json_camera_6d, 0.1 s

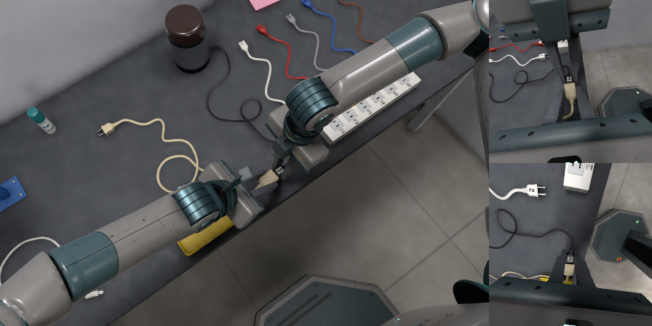R 83 12 942, -11 43 90, 60 75 -28, 21. L 45 40 929, 51 -13 85, 63 73 -26, 28. Camera 944, -1 -34 -94
{"right": {"position": [0.083, 0.012, 0.942], "rotation": [0.790, -0.508, 0.344, 0.603, 0.748, -0.279], "gripper": 0.021}, "left": {"position": [0.045, 0.040, 0.929], "rotation": [0.585, -0.671, -0.456, 0.632, 0.729, -0.262], "gripper": 0.028}}

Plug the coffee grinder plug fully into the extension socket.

{"right": {"position": [0.080, 0.015, 0.940], "rotation": [0.789, -0.498, 0.360, 0.601, 0.750, -0.278], "gripper": 0.001}, "left": {"position": [0.048, 0.038, 0.930], "rotation": [0.580, -0.670, -0.464, 0.632, 0.729, -0.262], "gripper": 0.000}}
